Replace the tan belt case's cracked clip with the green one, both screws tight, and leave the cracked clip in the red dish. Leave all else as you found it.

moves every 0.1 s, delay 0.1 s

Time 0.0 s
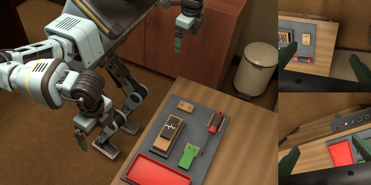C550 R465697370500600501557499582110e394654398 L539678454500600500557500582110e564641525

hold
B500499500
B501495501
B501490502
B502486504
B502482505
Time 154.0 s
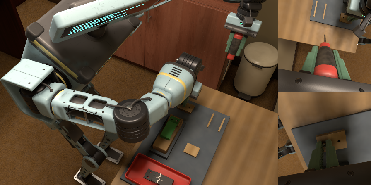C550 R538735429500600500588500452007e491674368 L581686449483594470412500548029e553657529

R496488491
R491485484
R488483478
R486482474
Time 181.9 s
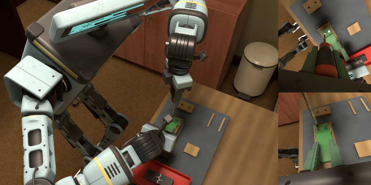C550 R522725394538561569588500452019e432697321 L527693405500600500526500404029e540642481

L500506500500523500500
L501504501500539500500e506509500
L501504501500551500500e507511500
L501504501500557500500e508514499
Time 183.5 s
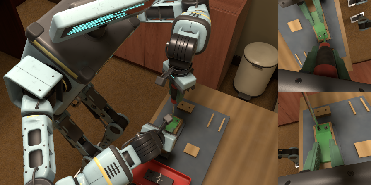C550 R522725394538561569588500452019e432697321 L527695405500600500459500591029e548661477

L500504499500560500500
L500504499501560501500
L500504499501560501500
L500504499500560500500
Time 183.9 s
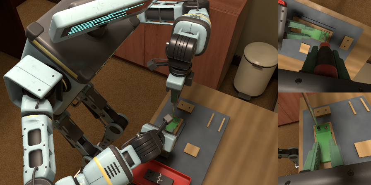C550 R522725394538561569588500452019e432697321 L527695405500600500546500589029e548664475

L499504500500560500500
L499501500500549500500e500502499
L500497500501526500500
L500494500501500500500e497491499
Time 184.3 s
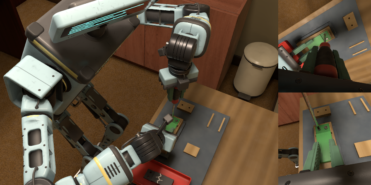C550 R522725394538561569588500452019e432697321 L527695405500600499596500526029e548667474

L500494500501478500500e498491502
L500497500500462500500e499491504
L501500500500450500500
L501500500500443500500
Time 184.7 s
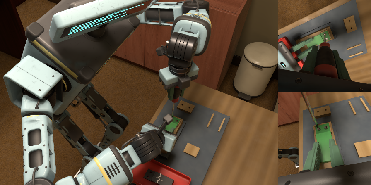C550 R522725394538561569588500452019e432697321 L527693405500600500587500550029e548663475

L501500500500441500500
L501499501500441500500
L500499501500440500500
L500500500500440500500e498489505
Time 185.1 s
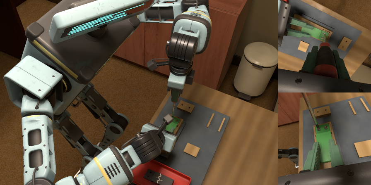C550 R522725394538561569588500452019e432697321 L527693405500600500518500598029e547660476

L500500500500441500500
L500500501500441500500
L500500501500441500500e497488505
L500500500500440500500
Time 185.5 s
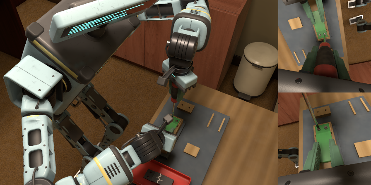C550 R522725394538561569588500452019e432697321 L527693405500600500434500575029e546655478

L499499500500440500500
L499499500500441500500
L499500500500441500500e493484504
L500500500500440500500
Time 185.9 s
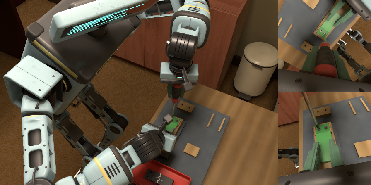C550 R522725394538561569588500452019e432697321 L527693405500600500400500496029e545650480

L500499500500440500500
L500499499501440500500
L500500499501441500500
L499500499500441499500
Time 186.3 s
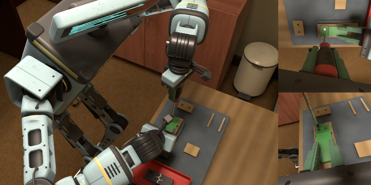C550 R522725394538561569588500452019e432697321 L527693405500600500442500419029e541644481

L499500499500441499500e488482502
L500500499500452500500
L501499500500475500500
L501500500
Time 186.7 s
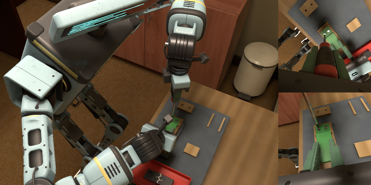C550 R522725394538561569588500452019e432697321 L527693405500600500520500402029e537637481

hold
L500500500500500501500
hold
L500500500500500500500
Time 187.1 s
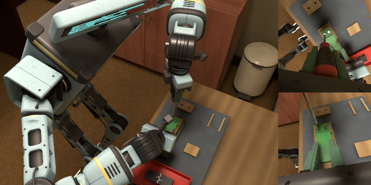C550 R522725394538561569588500452019e432697321 L527693405500600500526500403029e537637482

L500503500
L499508499
L500509499500507500500e509513498
L500505500500523500500e512518498
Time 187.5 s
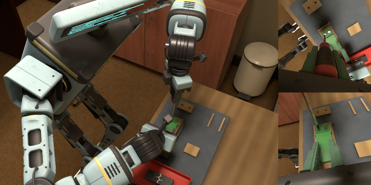C550 R522725394538561569588500452019e432697321 L527695405500600500526500404029e537637481

L501504501500539501500e511517499
L501504501500551501500e511517499
L501504501500558500500e510516498
L501504501500560500500e509515498
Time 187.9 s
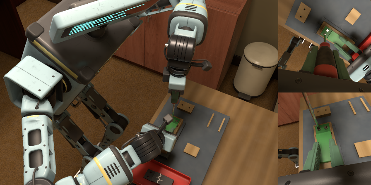C550 R522725394538561569588500452019e432697321 L527695405500600500475500403029e541644481

L501504500500558500500e508515498
L501504500500555500500e506512498
L501504500500555501500e504509499
L501504500500557501500e505511499
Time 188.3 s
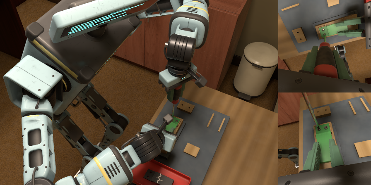C550 R522725394538561569588500452019e432697321 L527695406501600500410500456029e544649480

L501504500500559500500e506514498
L501504499500560500500e505513497
L501504499500560501500
L501504499500560501500
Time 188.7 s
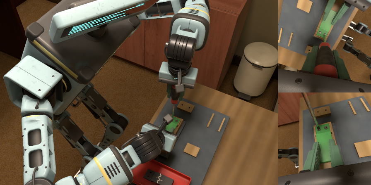C550 R522725394538561569588500452019e432697321 L527695406501600500408501540029e546654479

L501504499500561501500
L500504499500561501500
L500504499500561500500e503512497
L500504499500561500500e502509497
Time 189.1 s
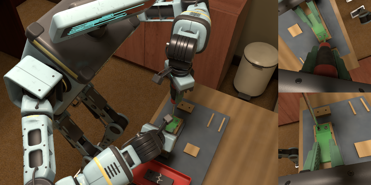C550 R522725394538561569588500452019e432697321 L527695405500600500473500596029e547659477

L500504499500561501500e502510497
L500504499501561501500
L499504499501561501500
L499503500500561501500
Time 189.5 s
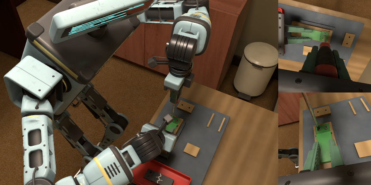C550 R522725394538561569588500452019e432697321 L527695405501600500558500581029e548663476

L499502500500556501500
L499498500501535500500e499499499
L499494500501510500500e497486503
L499493501501486501500e494471508
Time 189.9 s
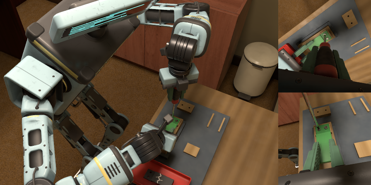C550 R522725394538561569588500452019e432697321 L527695405500600500597500523029e548665475

L500494501501467500500e492468509
L501497500500452500500e494477508
L502500500500444500500
L502500501500442500500
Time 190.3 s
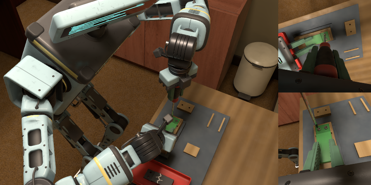C550 R522725394538561569588500452019e432697321 L527693405500600500579500562029e545654478

L501500501500442500500
L500499500500444500500
L500499500500448500500
L500499500500466500500
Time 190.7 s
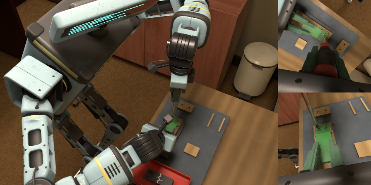C550 R522725394538561569588500452019e432697321 L527693405500600500504500600029e544650479

L500500500500487500500
hold
hold
L500506500500500500500
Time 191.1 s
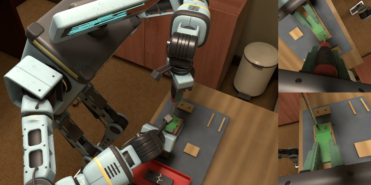C550 R522725394538561569588500452019e432697321 L527693405500600500474500596029e544648480

L500511500500501500500
L501509500500509500500
L500504500500521500500
L500504499500538500500
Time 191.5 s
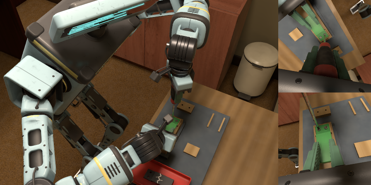C550 R522725394538561569588500452019e432697321 L527695405500600500479500598029e544650480

L500504499501552500500
L501504499501553500500e504512497
L501504499500548501500e503509497
L501504500500540501500
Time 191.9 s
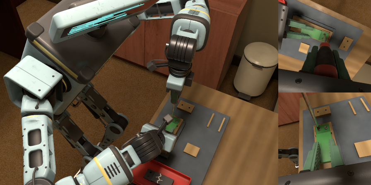C550 R522725394538561569588500452019e432697321 L527695405501600500541500591029e546654478

L500504500500532500500
L500504500501519500500
L500504499501508500500
hold
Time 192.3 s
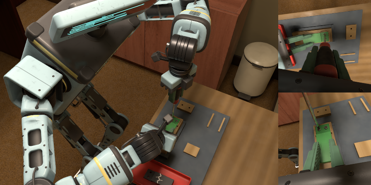C550 R522725394538561569588500452019e432697321 L527695405500600500576500566029e547656478

L500504500
hold
L500502500500497500500
L500500500500493500500
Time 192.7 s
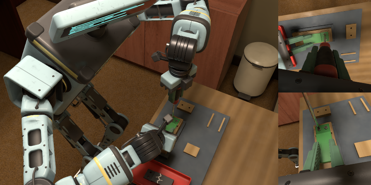C550 R522725394538561569588500452019e432697321 L527695405500600500576500565029e546656478

L501497500
L501493500500494500500
L501493500500476500500
L501497500500456500500e496489502
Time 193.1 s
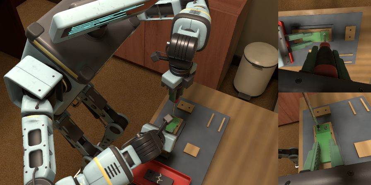C550 R522725394538561569588500452019e432697321 L527693405500600500567500574029e546655478

L502500499500446500500
L502500499500444500500
L502499500500445500500e495487503
L502499500500445500500
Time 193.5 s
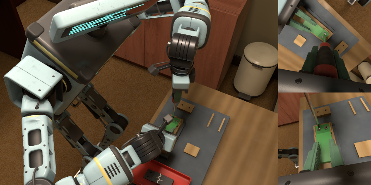C550 R522725394538561569588500452019e432697321 L528693405500600500493500600029e544651479

L501499499500444500500
L501500499500444500500e493487503
L501500499500445500500
L501500500500444500500
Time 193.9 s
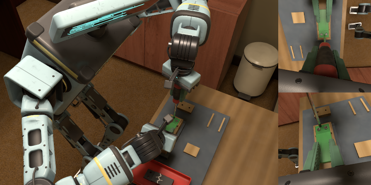C550 R522725394538561569588500452019e432697321 L529693404500600500421500562029e542645480

L501500499500444500500e491486502
L501500499500444500500
L501499499500445499500
L502499498500445499500e488485500
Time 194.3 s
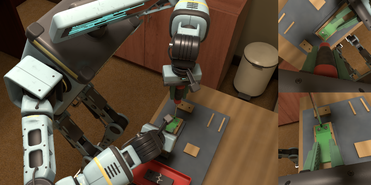C550 R522725394538561569588500452019e432697321 L529693404500600500400500492029e538640481

L502500498500444500500
L502500498500444500500
L502500498500444500500e485486498
L502499498500444500500
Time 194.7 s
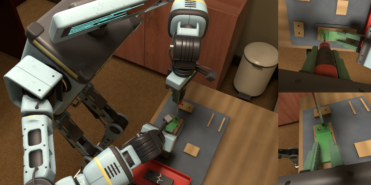C550 R522725394538561569588500452019e432697321 L530693403500600500448500415029e533634480

L502499498500444500500
L502499499500449500500
L501500499501468500500
hold
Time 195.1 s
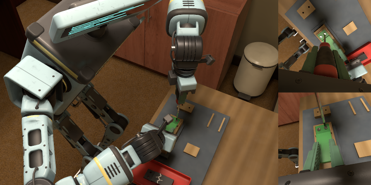C550 R522725394538561569588500452019e432697321 L530693403500600500522500402029e527628479

L500500500500498500500
hold
hold
L500506499
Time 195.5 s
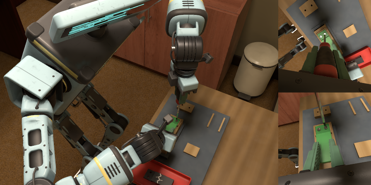C550 R522725394538561569588500452019e432697321 L530693403500600500527500404029e526628479

L500511499500502500500e510509499
L500509500500510500500e519516501
L500504500500520500500e524522502
L500504500500537501500e533537501
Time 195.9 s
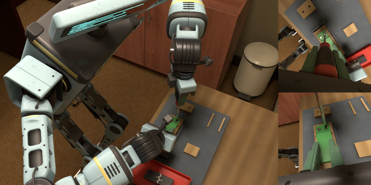C550 R522725394538561569588500452019e432697321 L530695403501600500516500401029e530631479

L501504501500552501500e532540500
L502504501500559502500
L502504501500560502500
L501504500500560501500
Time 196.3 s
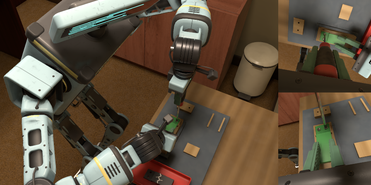C550 R522725394538561569588500452019e432697321 L530695403500600500444500417029e541644479

L501504500500560500500
L502504500500557501500e505509500
L502504500500554501500e504507501
L501504500500555501500e505510499
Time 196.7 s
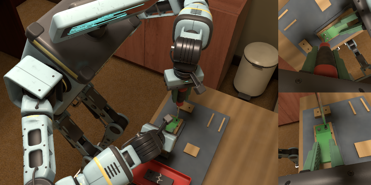C550 R522725394538561569588500452019e432697321 L531695403500600500401500489029e543650478

L501504499500558500500e505512498
L501504499500559501500e505513498
L501504499500560501500e505513498
L501504499500561501500
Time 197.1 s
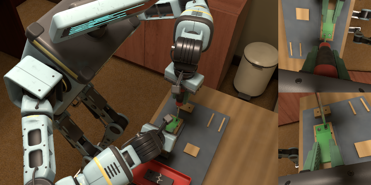C550 R522725394538561569588500452019e432697321 L531695403501600500426500568029e545653477

L501504499500561501500
L501504499500560501500
L500504499500560501500
L500504499500555500500e500499501
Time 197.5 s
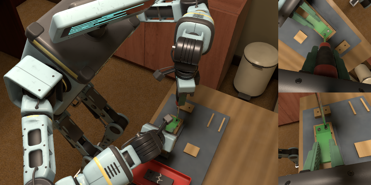C550 R522725394538561569588500452019e432697321 L531695403500600500507500600029e546658476

L500504499500547500500e499495502
L500500499500530500500e499498500
L500495499500513500500
L500493500500497500500
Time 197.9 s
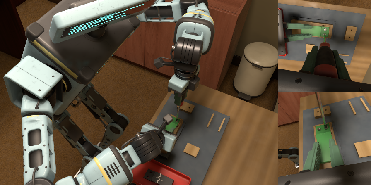C550 R522725394538561569588500452019e432697321 L531695403501600500559500581029e546658476

L500494501500485500500
L500498501500468500500
L501500500500452500500
L501500500500444500500e496487503
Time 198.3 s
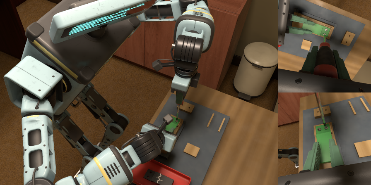C550 R522725394538561569588500452019e432697321 L531693403501600500528500596029e546656476

L500499501500441500500
L500499501500440500500
L500500501500441500500
L500500500500443500500
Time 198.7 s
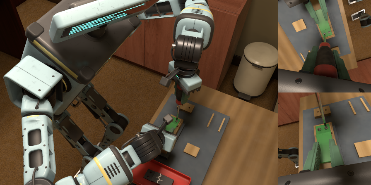C550 R522725394538561569588500452019e432697321 L531693403500600500444500583029e544651478

L499499500500446500500
L499499500500446500500
L499500500500444500500
L499500500500442500500
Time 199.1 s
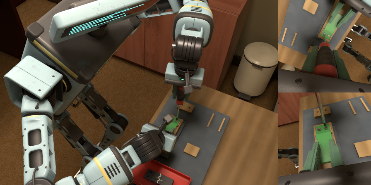C550 R522725394538561569588500452019e432697321 L531693403500600500401500514029e542647479

L499500500500441500500
L500499499500443499500
L500499499500448499500
L499500499500461500500e498497501
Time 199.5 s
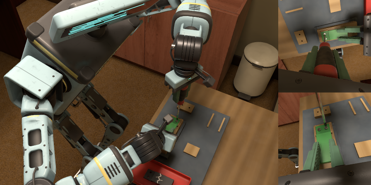C550 R522725394538561569588500452019e432697321 L531693403500600500425500434029e540643479

L500500500500480500500
hold
hold
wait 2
L500501500
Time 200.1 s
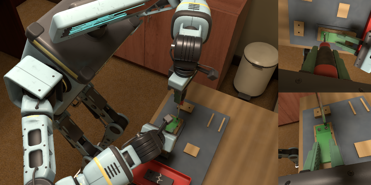C550 R522725394538561569588500452019e432697321 L531693403500600500445500416029e539642479

L500506500
L500510500500501501500
L500508500500509501500
L500504500501520500500
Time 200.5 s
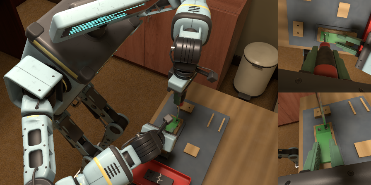C550 R522725394538561569588500452019e432697321 L531695403500600500443500418029e540643480

L500504500501533500500
L501504500500543501500
L501504500500541501500
L501504500500532501500
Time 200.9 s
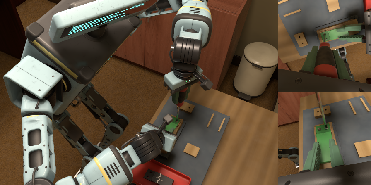C550 R522725394538561569588500452019e432697321 L531695403500600500411500455029e542646479

L500504500500518501500
L500504500500507501500
hold
hold
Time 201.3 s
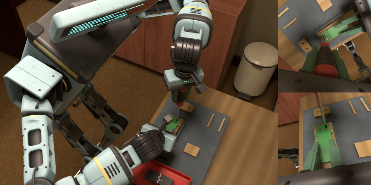C550 R522725394538561569588500452019e432697321 L531695403500600500403500475029e543648479

hold
L500504500500521500500
L501504500500537501500
L501504500500528501500
hold
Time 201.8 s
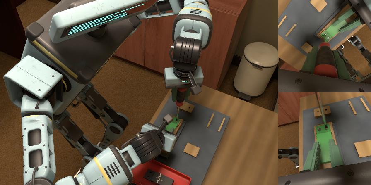C550 R522725394538561569588500452019e432697321 L531695403501600500400501501029e544650479

hold
hold
L500504499501521500500
L500503499501537500500
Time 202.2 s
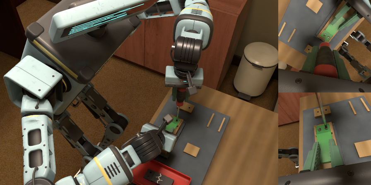C550 R522725394538561569588500452019e432697321 L531695403500600500400500509029e544651479

L501503500500528501500e502504499
L501503500500511501500
hold
hold
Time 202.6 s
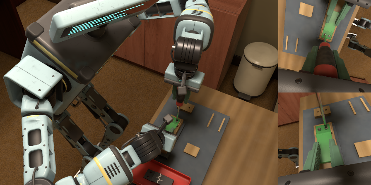C550 R522725394538561569588500452019e432697321 L531695403500600500409500542029e545652478

hold
L500503500500521500500
L500503500500538500500
L500503499500528501500
